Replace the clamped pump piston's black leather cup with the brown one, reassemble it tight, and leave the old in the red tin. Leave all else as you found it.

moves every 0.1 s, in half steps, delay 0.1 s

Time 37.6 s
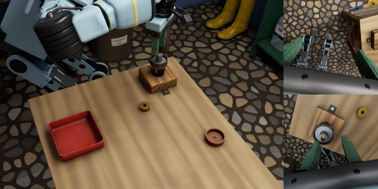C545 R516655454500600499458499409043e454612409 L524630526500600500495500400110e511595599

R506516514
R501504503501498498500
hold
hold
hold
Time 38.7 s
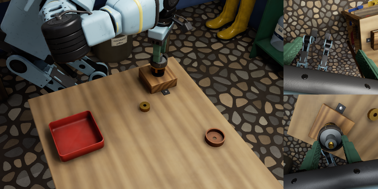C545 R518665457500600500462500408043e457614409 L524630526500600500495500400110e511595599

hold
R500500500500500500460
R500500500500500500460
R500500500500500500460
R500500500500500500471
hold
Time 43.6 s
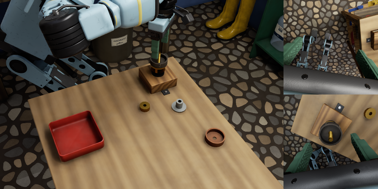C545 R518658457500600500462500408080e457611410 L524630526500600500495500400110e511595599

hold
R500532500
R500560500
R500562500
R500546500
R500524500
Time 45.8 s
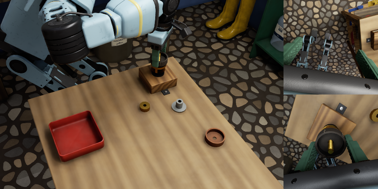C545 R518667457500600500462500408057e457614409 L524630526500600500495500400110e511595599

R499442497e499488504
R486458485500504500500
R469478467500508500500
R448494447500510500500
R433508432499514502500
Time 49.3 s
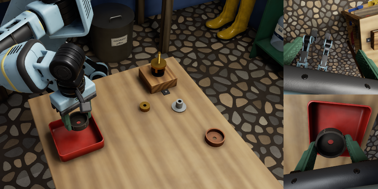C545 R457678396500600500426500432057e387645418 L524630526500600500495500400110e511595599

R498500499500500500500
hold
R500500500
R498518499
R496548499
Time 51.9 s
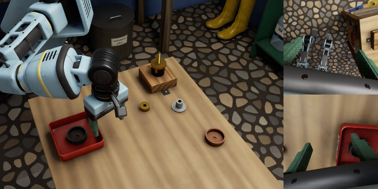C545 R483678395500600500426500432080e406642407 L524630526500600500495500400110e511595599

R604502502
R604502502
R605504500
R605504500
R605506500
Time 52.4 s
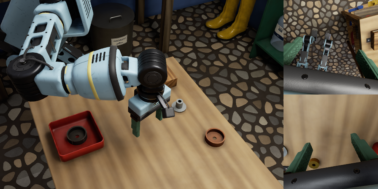C545 R511679396499600501426500432080e433639402 L524630526500600500495500400110e511595599

R605506500
R603506499
R603506499
R603508499
R603510499
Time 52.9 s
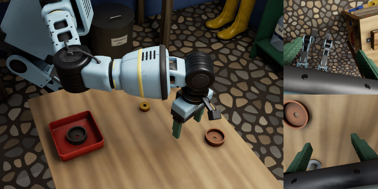C545 R542680396499600501426500433080e466634408 L524630526500600500495500400110e511595599

R592512500
R573512500
R547508498
R520504498
R503502497498500499500
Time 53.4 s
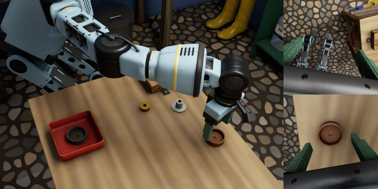C545 R558683396500600501426500432080e485633419 L524630526500600500495500400110e511595599

hold
hold
R501520498
R499538496
R499544496
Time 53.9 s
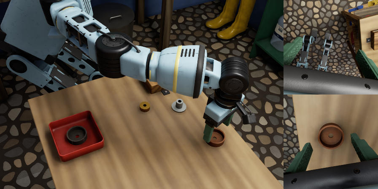C545 R558687395500600500426500433080e485635419 L524630526500600500495500400110e511595599

R501534498
R500520500e500498500
hold
hold
R500500500500500500460
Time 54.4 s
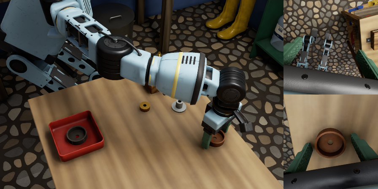C545 R558691395500600500426500433080e485635419 L524630526500600500495500400110e511595599

R500500500500500500460
R500500500500500500460
R500500500500500500460
R500500500500500500490
R500500500500500500490
R500500500500500500490
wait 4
R500492500
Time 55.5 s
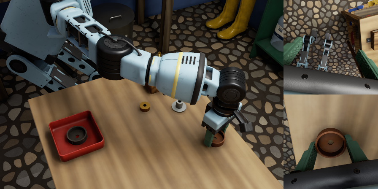C545 R558691395500600500426500433056e485635419 L524630526500600500495500400110e511595599

R497482503
R488468517500496500500
R478454535500490500500
R466444554500486500500
R455440568502484501500
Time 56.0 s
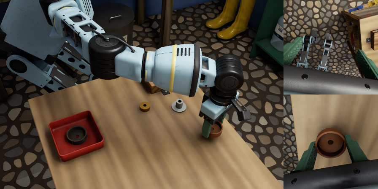C545 R554682402500600499430500428056e477631414 L524630526500600500495500400110e511595599

R450440576502484501500e450492473
R450442578502484501500e456492480
R448446578502484501500e463490484
R447448582501484503500e472492489
R446452584501484503500e475490492
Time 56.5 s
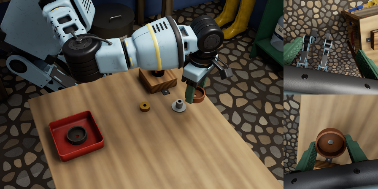C545 R541668420501600500441500419056e467628409 L524630526500600500495500400110e511595599

R448454584502484501500e481490494
R446456584502484501500
R445462585501484503500
R444470589501484503500
R445480587502484501500
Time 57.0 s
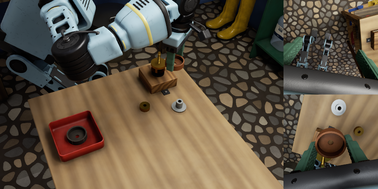C545 R527657443500600499453500412056e462626408 L524630526500600500495500400110e511595599

R453496573502486501500
R463506555502490501500
R480508531501494503500
hold
hold
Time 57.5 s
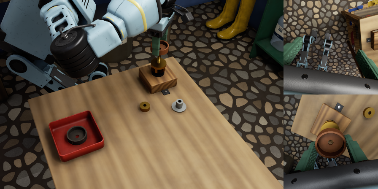C545 R517657457500600500462500408056e462624408 L524630526500600500495500400110e511595599

hold
R502510501
R504522501
R502530501e501516498
R500532500
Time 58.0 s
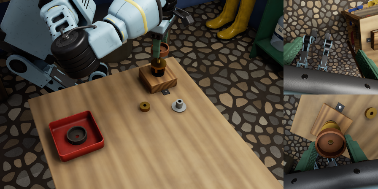C545 R518661457499600500462500408056e462625408 L524630526500600500495500400110e511595599

R500536500
R500538500
R500536500
R500528500
R500516500
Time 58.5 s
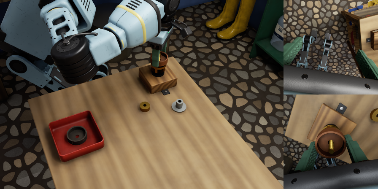C545 R518670457500600500462500408056e461628407 L524630526500600500495500400110e511595599

hold
hold
R500500500500500500512
hold
hold
hold
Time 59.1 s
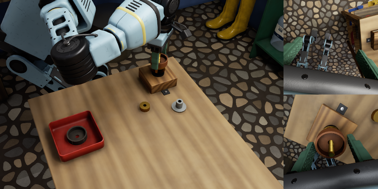C545 R518670457500600500462500408068e461628407 L524630526500600500495500400110e511595599

R500498500
R500482500
R500462500
R500448500
R503444497500500500476
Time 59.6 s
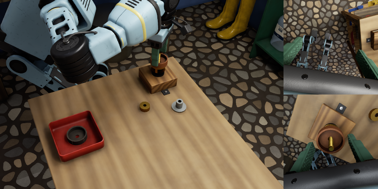C545 R518663457500600500462500408068e461626408 L524630526500600500495500400110e511595599

R510452482
R520468464
R532498441e499512497
R541528423
R543548417
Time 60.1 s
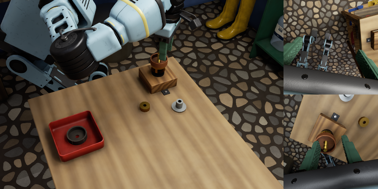C545 R524659446500600500462500408044e461626407 L524630526500600500495500400110e511595599

R542558421
R540566429
R535572436
R523568453
R514556471
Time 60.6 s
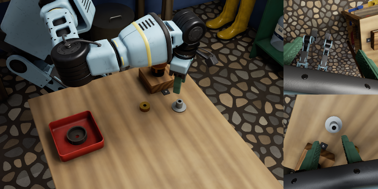C545 R534676428500600500462500408044e460631407 L524630526500600500495500400110e511595599

R506532487
hold
hold
hold
R499518502
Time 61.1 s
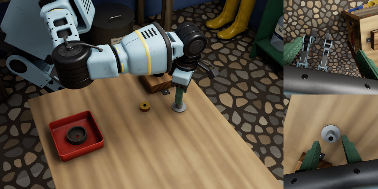C545 R534680426500600500462500408044e460632406 L524630526500600500495500400110e511595599

R499536502e499514497
R498542499e499516497
R500532500e499512497
R499518502
hold
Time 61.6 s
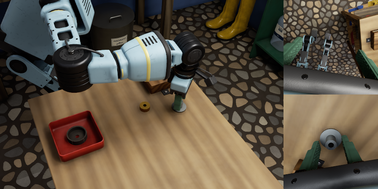C545 R534688427500600500461500408044e460635406 L524630526500600500495500400110e511595599

hold
R500500500500500500460
R500500500500500500460
R500500500500500500460
R500500500500500500471
hold
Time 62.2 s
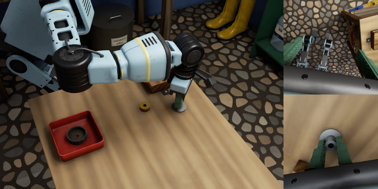C545 R534688427500600500461500408021e460635406 L524630526500600500495500400110e511595599

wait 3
R500492500
R500478500
R497446510
R491416520
R482400536
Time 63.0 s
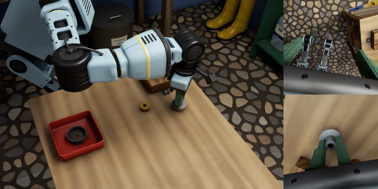C545 R534680428500600500462500408021e460632406 L524630526500600500495500400110e511595599

R474402548
R468410559
R463418568e511482506
R458432579e514478509
R454450584e512478508
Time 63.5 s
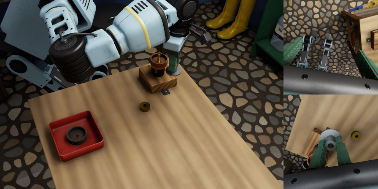C545 R525656443501600500462500408021e461625408 L524630526500600500495500400110e511595599

R460478573
R469502557
R483510532
R494506511
hold
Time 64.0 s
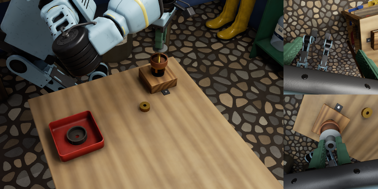C545 R518653457500600499462499408021e463623409 L524630526500600500495500400110e511595599

hold
R500510500
R499520502
R498526499
R498528499
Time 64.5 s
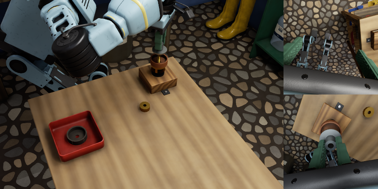C545 R517656458500600500462500408021e462624408 L524630526500600500495500400110e511595599

R500534500
R500538500
R499532502
R499524502
R499514502
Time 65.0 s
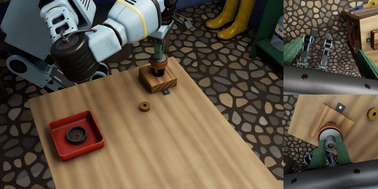C545 R517665457500600500462500408021e461627407 L524630526500600500495500400110e511595599

hold
hold
R497500501500500500515
hold
hold
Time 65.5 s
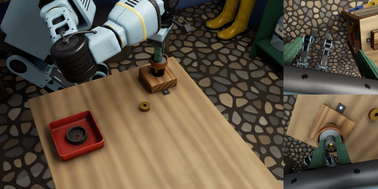C545 R517666457500600500462500408032e461627407 L524630526500600500495500400110e511595599

hold
R503496499
R503474499
R499450496500502500517
R491450474500510500500
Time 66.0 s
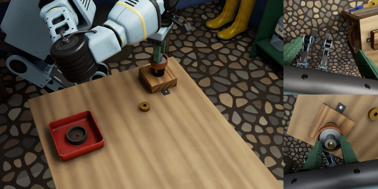C545 R517662457500600500461500408037e461625408 L524630526500600500495500400110e511595599

R481464448500518500500e466512487
R473492422500526500500
R469518406500532500500
R469546408500534500500
R473568420500532500500
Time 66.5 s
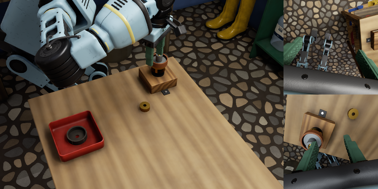C545 R511659439500600500442500418053e446632403 L524630526500600500495500400110e511595599

R478586436499532502500
R482592450498532499500
R487582469498526499500
R493564481500520500500
R499536491
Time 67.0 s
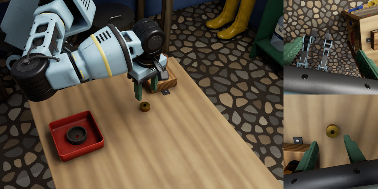C545 R507681426500600500423500437053e434640402 L524630526500600500495500400110e511595599

R499512497
hold
hold
R499518502
R501536503
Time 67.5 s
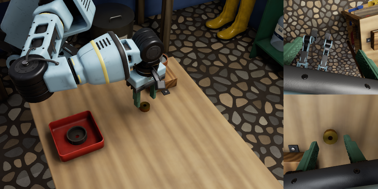C545 R506684425500600500421500439053e433640402 L524630526500600500495500400110e511595599

R499540502
R500530500
R500518500
hold
hold
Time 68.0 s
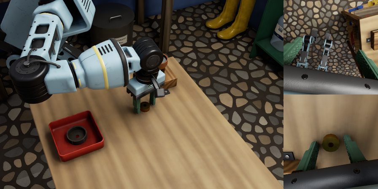C545 R506692425500600500421500439053e433641402 L524630526500600500495500400110e511595599

R500498500500500500460
R500500500500500500460
R500500500500500500460
R500500500500500500466
hold
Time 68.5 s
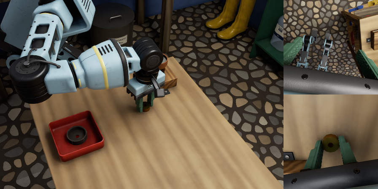C545 R506692425500600500421500439033e433641402 L524630526500600500495500400110e511595599

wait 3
R500492500
R499480502500496500500
R503448509500476500500
R508416520500452500500
R514402534500438500500
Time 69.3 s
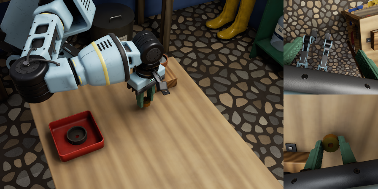C545 R507684427500600500429500430032e434640402 L524630526500600500495500400110e511595599

R518404550500434500500
R522410562499434502500
R526418571499434502500e572458511
R530432583500434500500e577462516
R531450588502436501500
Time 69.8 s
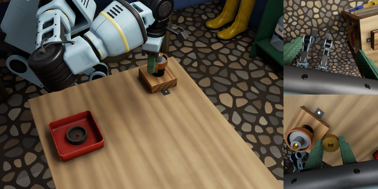C545 R513659445500600500489500401032e452629405 L524630526500600500495500400110e511595599

R526478576502446501500
R519502559500460500500
R511510533500478500500
hold
hold
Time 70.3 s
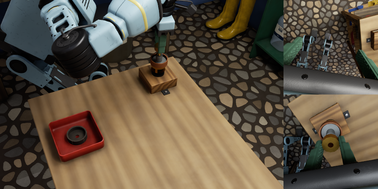C545 R517657457500600500520500402032e462624408 L524630526500600500495500400110e511595599

hold
R500500500500500500500
R500502500
R500508500
R500516500
R498518499
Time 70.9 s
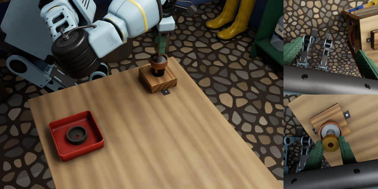C545 R517658457500600500520500402032e462625408 L524630526500600500495500400110e511595599

R498516499500508500500
R500508500501546498500
R499502502501590498500e500502500
R499502502500612500500
R499502502500616500500
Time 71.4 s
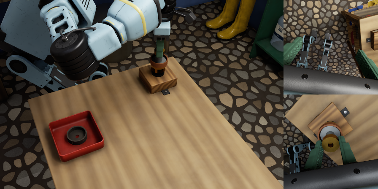C545 R517661457500600500486500401032e461625408 L524630526500600500495500400110e511595599

R501502503498616499500
R501502503498616499500e502498501
R499502502499616497500
R499502502500616500500
R499502502500616500500e500500500
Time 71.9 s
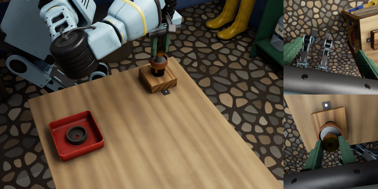C545 R518661457500600500403500474032e461624408 L524630526500600500495500400110e511595599

R499502502501616498500
R500502500500616500500
R500502500500616500500
R500502500499616497500e498500499
R500502500498616499500
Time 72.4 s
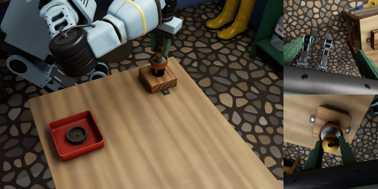C545 R518661457500600500431500572032e461623408 L524630526500600500495500400110e511595599

R500502500498616499500
R500502500498616499500
R500502500498616499500e500498500
R500502500498616499500
R498502499498614499500
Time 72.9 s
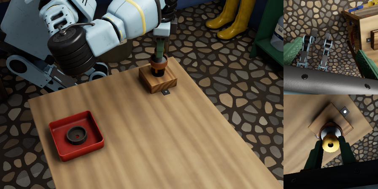C545 R518661457500600501531499595032e460622408 L524630526500600500495500400110e511595599

R497502501498614499500e498500499
R497502501498616499500
R497502501498616499500
R499502502498616499500
R499502502500608500500e500498500
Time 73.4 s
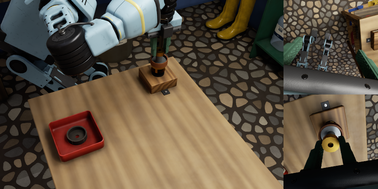C545 R518661457500600500598500519032e459620408 L524630526500600500495500400110e511595599

R499500502500568500500
R499500502500526500500
hold
hold
R499502502500498500511
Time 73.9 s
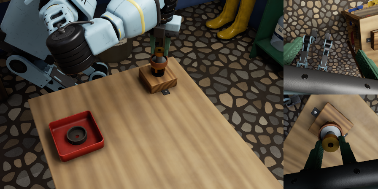C545 R518661457500600500597500478032e460621408 L524630526500600500495500400110e511595599

hold
hold
R500500500500500500500
R500498500500492500500
R500498500500452500500
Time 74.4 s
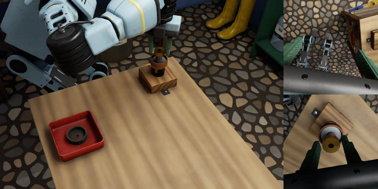C545 R517661457500600500598500478043e460621408 L524630526500600500495500400110e511595599

R500500500500408500500
R500502500501386503500e503508499
R501500498501382503500
R501500498500382500500
R500500500500382500500
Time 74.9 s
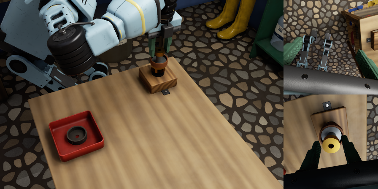C545 R518661457499600500579500562043e460621408 L524630526500600500495500400110e511595599

R499500502500382500500e503508499
R500500500502382501500
R500502500502382501500
R500500500500382500500
R500500500500382500500e504510499
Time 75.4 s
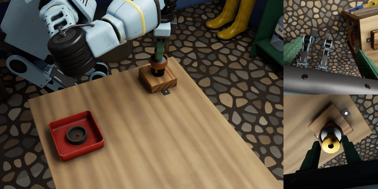C545 R517661457500600500481500598043e460622408 L524630526500600500495500400110e511595599

R500500500499382502500
R501502498499382502500
R500500500500382500500
R500500500502382501500e499508497
R500500500502382501500
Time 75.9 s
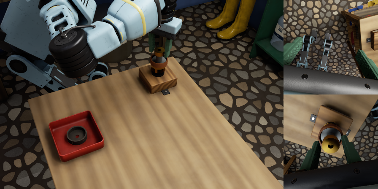C545 R517661457500600500404500528043e461624408 L524630526500600500495500400110e511595599

R500500500500382500500
R500500500500382500500
R500500500499382502500e504510499
R500500500499382502500
R500500500499382502500
